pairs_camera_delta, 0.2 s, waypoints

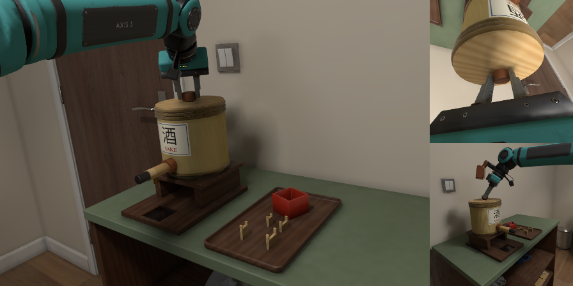R -66 -127 921, 6 62 78, -99 10 -1, 34. Camera 412, -9 -96 -27

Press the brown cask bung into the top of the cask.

position x=+2 y=+12 z=+3 rotation rx=-0.1 ry=+0.1 rz=-0.1 grip=-33
